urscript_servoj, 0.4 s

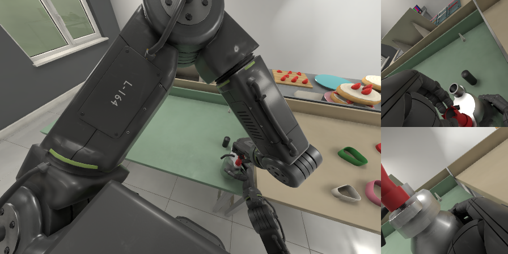R joints -11 26 -34 119 -16 -16 114, 420 -16 881, 33 92 -20, 94 -34 1, 66, tips 14 0 104, 18 78 105, 4 79 105, -9 79 102, -22 76 91. L joints 127 -7 -119 115 93 -80 147, 391 -29 1007, 1 4 -100, -82 -58 -3, 15, tips 13 -26 104, 20 -53 105, 5 -53 105, -9 -36 47, -18 -35 43. Torso joints 731. Base. Head 27 48. Camera 121 34 1399, 60 30 -75, 45 -89 0
servoj([-0.1843, 0.4580, -0.5885, 2.0722, -0.2823, -0.2728, 1.9943]) # right
rq_move(46) # right
set_thumb([0.014, 0.000, 0.104]) # right
set_index([0.018, 0.078, 0.105]) # right
set_middle([0.004, 0.079, 0.105]) # right
set_ring([-0.009, 0.079, 0.102]) # right
set_little([-0.022, 0.076, 0.091]) # right
servoj([2.2252, -0.1226, -2.0790, 2.0008, 1.6271, -1.4039, 2.5609]) # left
rq_move(208) # left
set_thumb([0.013, -0.026, 0.104]) # left
set_index([0.020, -0.053, 0.105]) # left
set_middle([0.005, -0.053, 0.105]) # left
set_ring([-0.009, -0.036, 0.047]) # left
set_little([-0.018, -0.035, 0.043]) # left
set_torso([0.731])
set_base([0.000, 0.000, 0.0000])
set_head([0.4640, 0.8421])

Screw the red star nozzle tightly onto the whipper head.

servoj([-0.1817, 0.4599, -0.5904, 2.0653, -0.2776, -0.2751, 1.9964]) # right
rq_move(93) # right
set_thumb([0.014, 0.051, 0.091]) # right
set_index([0.017, 0.050, 0.103]) # right
set_middle([0.003, 0.065, 0.104]) # right
set_ring([-0.009, 0.071, 0.102]) # right
set_little([-0.023, 0.075, 0.091]) # right
servoj([2.2217, 0.0018, -2.0865, 2.1406, 1.3955, -1.2613, 2.3782]) # left
rq_move(255) # left
set_thumb([0.013, -0.035, 0.102]) # left
set_index([0.019, -0.049, 0.104]) # left
set_middle([0.006, -0.048, 0.103]) # left
set_ring([-0.009, -0.036, 0.046]) # left
set_base([0.000, 0.000, -0.0001])
